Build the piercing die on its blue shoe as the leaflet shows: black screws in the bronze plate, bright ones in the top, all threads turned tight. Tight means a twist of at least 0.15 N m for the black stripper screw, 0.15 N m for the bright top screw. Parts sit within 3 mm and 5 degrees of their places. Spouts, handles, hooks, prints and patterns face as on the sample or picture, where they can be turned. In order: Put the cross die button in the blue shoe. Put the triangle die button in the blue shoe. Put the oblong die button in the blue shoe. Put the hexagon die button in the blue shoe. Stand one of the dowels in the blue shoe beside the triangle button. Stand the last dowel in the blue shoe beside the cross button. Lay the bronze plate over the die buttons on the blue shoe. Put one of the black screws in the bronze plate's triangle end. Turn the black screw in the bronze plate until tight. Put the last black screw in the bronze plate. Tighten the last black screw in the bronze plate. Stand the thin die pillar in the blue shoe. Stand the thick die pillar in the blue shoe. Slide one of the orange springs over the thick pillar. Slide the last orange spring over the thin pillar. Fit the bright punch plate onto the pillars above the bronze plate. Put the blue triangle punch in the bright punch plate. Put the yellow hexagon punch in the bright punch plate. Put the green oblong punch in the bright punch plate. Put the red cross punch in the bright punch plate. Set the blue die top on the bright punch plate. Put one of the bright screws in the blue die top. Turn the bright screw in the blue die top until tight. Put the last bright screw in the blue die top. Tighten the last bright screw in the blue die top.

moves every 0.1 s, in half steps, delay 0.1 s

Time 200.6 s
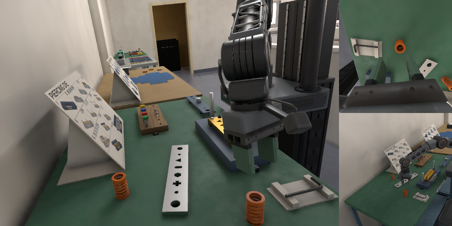C520 R533564336508599487411501454049e559496420

R497540489
R499518499
R500506500
hold
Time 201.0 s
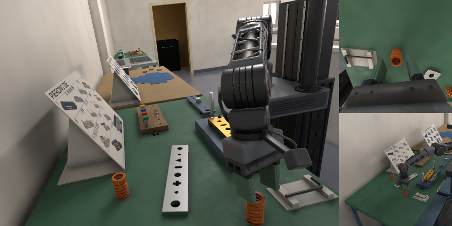C520 R532573332508599486411501455049e558507417

hold
R500512500499500501500
R500522500
R501526501499500501500
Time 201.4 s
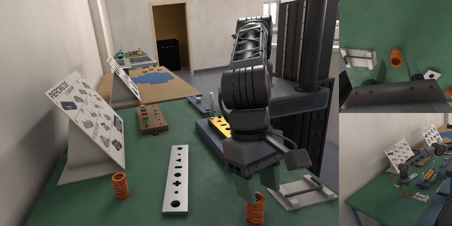C520 R532574332508599485411500455049e558507417

R500520500
R500510500
hold
R499502501500500500460
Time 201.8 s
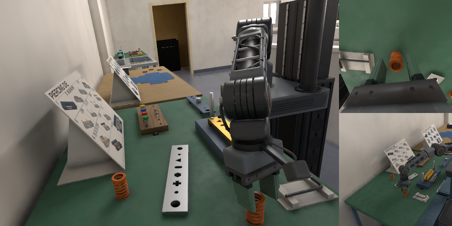C520 R532578332507599485411499455049e558508417

R499500501500500500460
R500500500500500500460
hold
R501500501500500500460
R500500500500500500464
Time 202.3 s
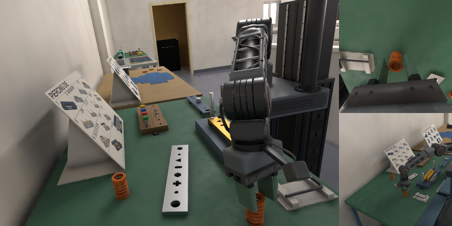C520 R532578332507599484411499455036e558508417

R500500500
hold
hold
hold
R500484500
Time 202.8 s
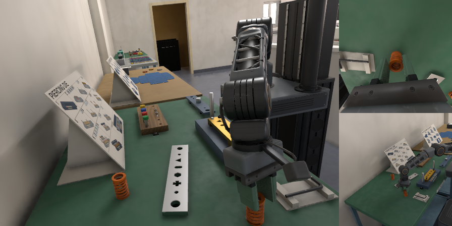C520 R532578332507599484411499455033e558508417

R500464503
R503434517
R507412533
R511400554
